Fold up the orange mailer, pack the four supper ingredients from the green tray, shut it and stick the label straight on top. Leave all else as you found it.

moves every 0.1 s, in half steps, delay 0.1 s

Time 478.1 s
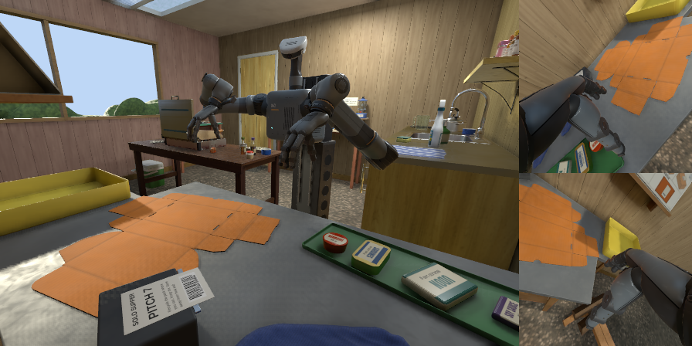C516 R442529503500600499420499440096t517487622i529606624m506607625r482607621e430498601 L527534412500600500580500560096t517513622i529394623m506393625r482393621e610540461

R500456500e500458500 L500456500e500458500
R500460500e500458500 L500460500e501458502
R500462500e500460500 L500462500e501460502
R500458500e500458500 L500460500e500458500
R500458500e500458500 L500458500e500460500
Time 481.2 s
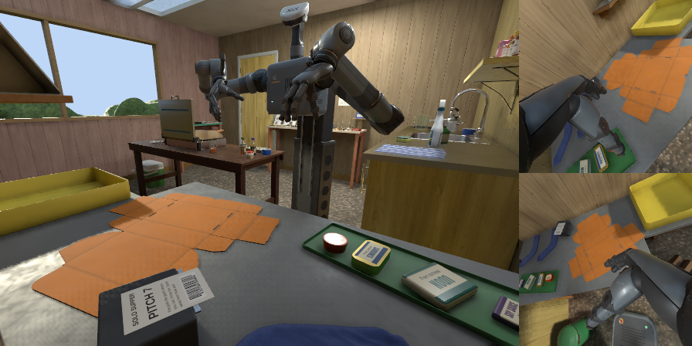C516 R472498489573551455432556453096t517487622i529606623m506607625r482607621e432481606 L527506412500600500580500560096t517513622i529394623m506393625r482393621e611511462

R506426468480552378500e521550529
R472424470484556369500e525552532
R451436474489556361500e527552528
R461458479495548359500e529556520
R493480485500536363500e530562507
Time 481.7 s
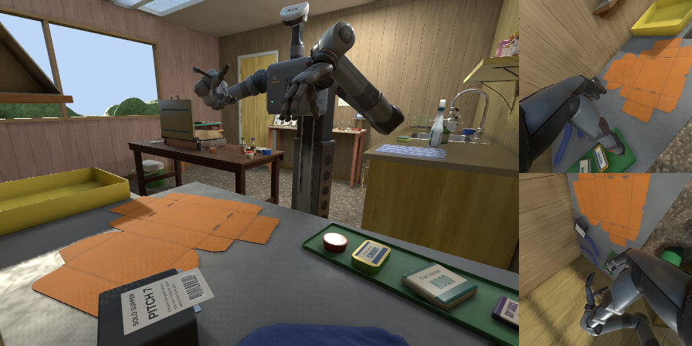C516 R466476479537455419519589459096t517487622i529606623m506607625r482607621e439496614 L527506412500600500580500560096t517513622i529394623m506393625r482393621e611511462

R520492490502528364500e534564498
R525496494501522362500e536564494
R501482497494522369500
R453464496487532393500e530552476
R410462492489542422500e520538468
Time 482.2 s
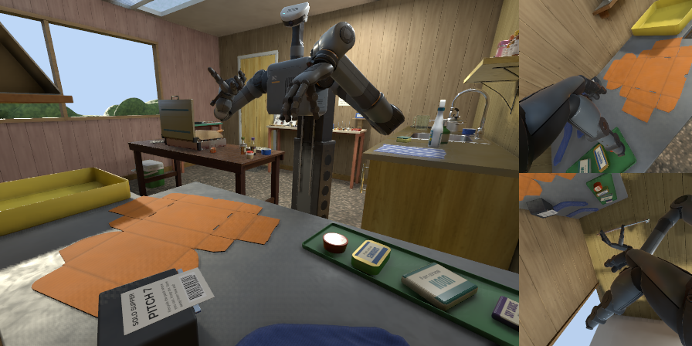C516 R465472478462454419580527447096t517487622i529606623m506607625r482607621e446509612 L527506412500600500580500560096t517513622i529394623m506393625r482393621e611511462

R394484493501544441500e517532463
R403516492512542448500e517528463
R423546494526536451500e518526461
R450568496535526454500e519524462
R474586500542516455500e518522468
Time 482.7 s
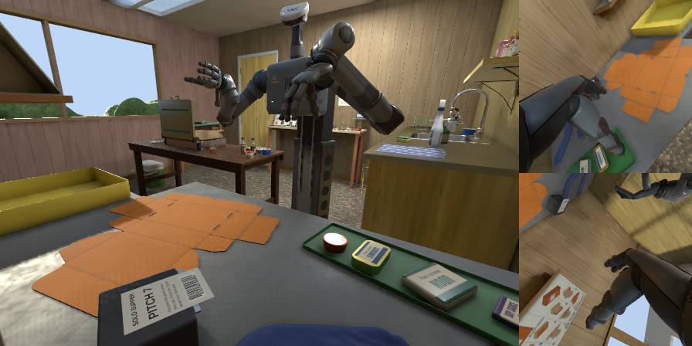C516 R438479476419500441559495419096t517487622i529606623m506607625r482607621e452519601 L527506412500600500580500560096t517513622i529394623m506393625r482393621e611511462

R483602511545512451500e520522478
R480620532541514437500e524524497
R473636555536520421500e531526519
R475636570531526417500e533524531
R487626577527528419500e533520534
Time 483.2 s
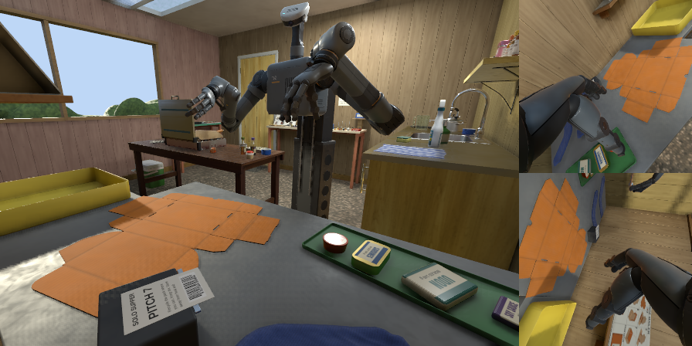C516 R433511485430560461545494411096t517487622i529606623m506607625r482607621e457524601 L527506412500600501580500560096t517513622i529394623m506393625r482393621e611511462

R501608577527526426500e530518533
R512590573524524433500
R520574566522520441500
R522558557519516451500
R520544551515514460500
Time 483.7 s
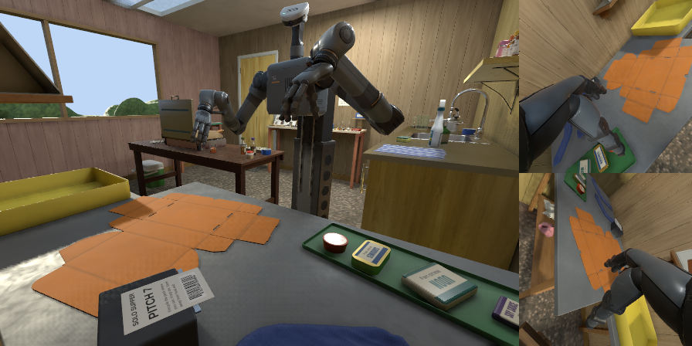C516 R438539507480598491519495402096t517487622i529606623m506607625r482607621e467529611 L527506412500600501580500560096t517513622i529394623m506393625r482393621e610511462

R518534541513512468500
R516524530510508475500
R512514519508506483500
R506508510
R500502504501500497500
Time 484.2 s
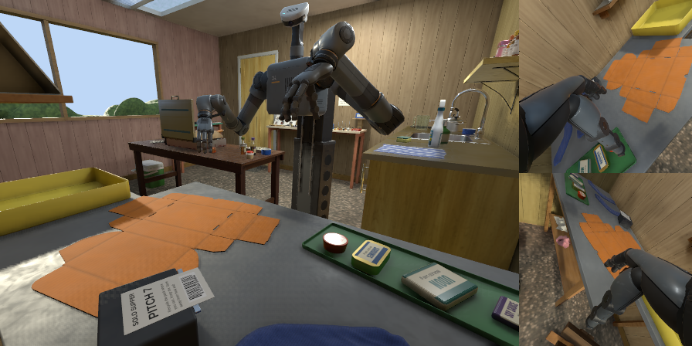C516 R442545514499600500511500401096t517487622i529606623m506607625r482607621e470530614 L527506412500600500580500560096t517513622i529394623m506393625r482393621e610511462

hold
R500500500500500500500
R500500500
hold
L497508502
L490524504502498499500e494512506
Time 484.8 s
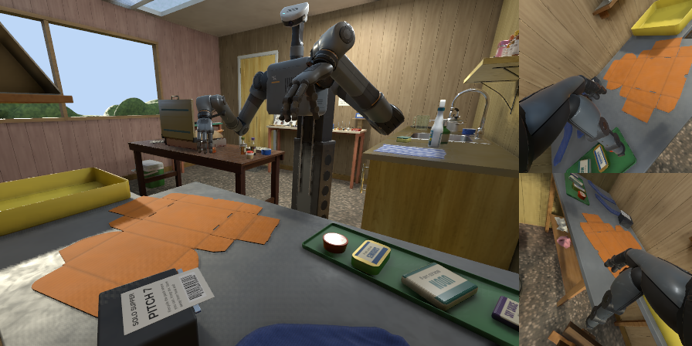C516 R442546515500600500511500401096t517487622i529606623m506607625r482607621e470530614 L527506412500600500580500560096t517513622i529394623m506393625r482393621e610511462

L482544504503496498500e487524513
L471564511503496498500e479534520
L459582521503496498500e475544528
L448592535503498498500e469550533
L437596551e463552542
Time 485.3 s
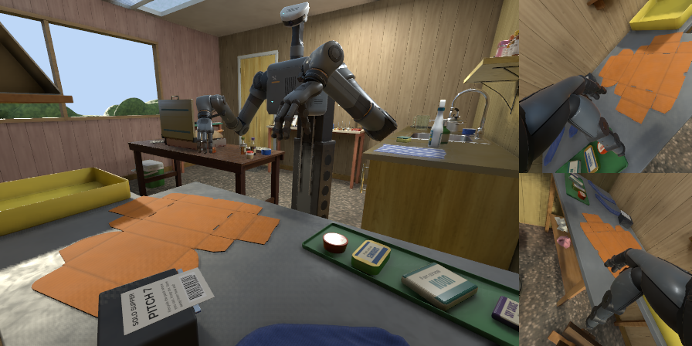C516 R442546515500600500511500401096t517487622i529606623m506607625r482607621e470530614 L519522416502600503578496562096t517513622i529394623m506393625r482393621e605521468

L425594568502502499500e457554548
R500500500 L416586585500506500500e453552553
L410570601497510502500e452548556
L407550612494512506500e452542558
L410532617494514509500e452538558
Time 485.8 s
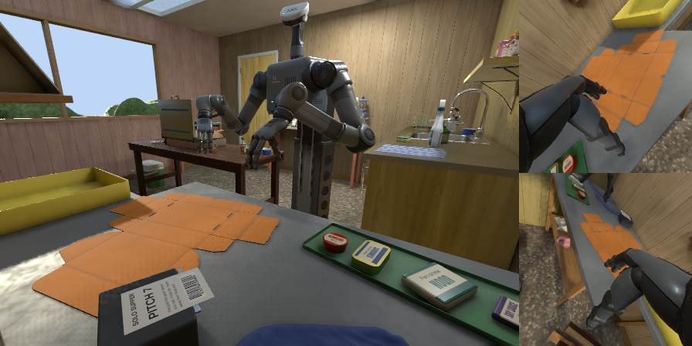C516 R442546514500600500511500401096t517487622i529606623m506607625r482607621e470530614 L500544435503600503581496559096t517513622i529394623m506393625r482393621e595532479

L415514617493514511500e455530556
L424500609491514513500e460522549
L437490596494512513500e467516542
L453486576496510512500e475512535
L467486553496508509500e480508524
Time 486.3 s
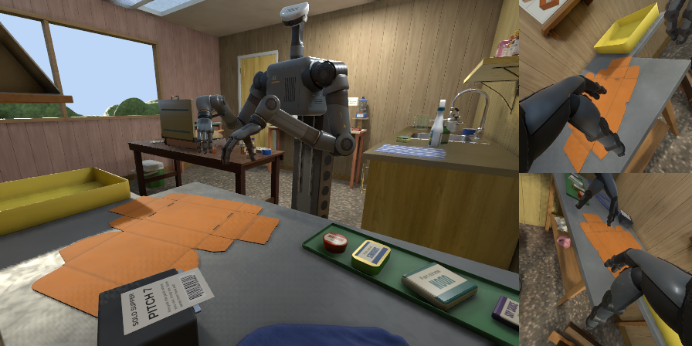C516 R442546515500600500511500401096t517487622i529606623m506607625r482607621e470530614 L478548465493600496588508548096t517513622i529394623m506393625r482393621e583539493

L483490529e490504514
L495496510
hold
hold
hold
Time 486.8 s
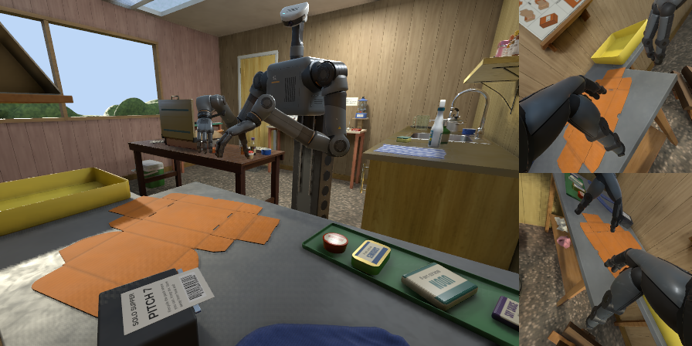C516 R442545515500600500511500401096t517487622i529606623m506607625r482607621e470530614 L473545473489599495589512544096t517513622i529394623m506393625r482393621e580540497

B501500501
B508500508
B521500521
R497502495 B535501536
B547502548
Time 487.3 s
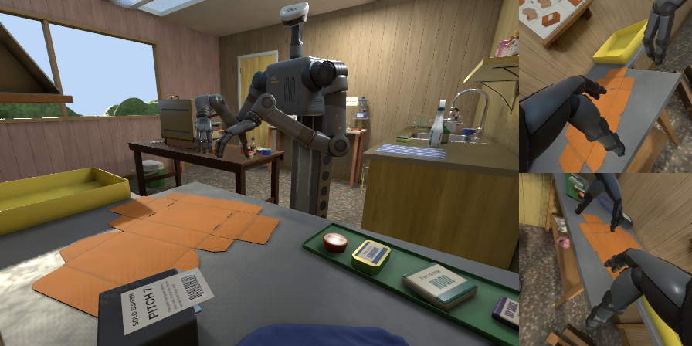C516 R441545511500600499514499401096t517487622i529606623m506607625r482607621e466530610 L473545469489599494588513546096t517513622i529394623m506393625r482393621e578540495

L495506491 B555503556
R499502494 B561503559
L504500498 B562503560
B558503557
B552503552
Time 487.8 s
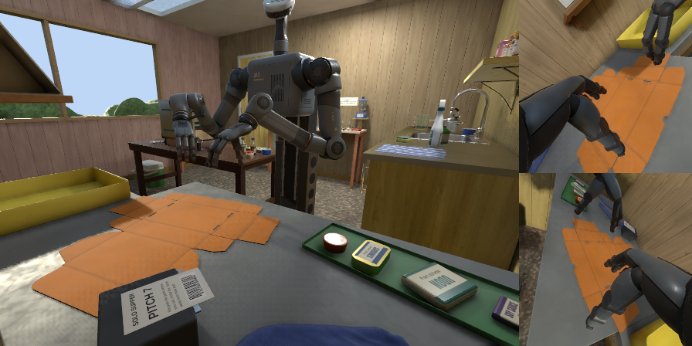C516 R431546467500600500534500406096t517487622i529606623m506607625r482607621e436530571 L471546434491599492576512563096t517513622i529394623m506393625r482393621e570540482

B544502542
B532501530
R501498506 B518501516
R500496510 L500496508
hold
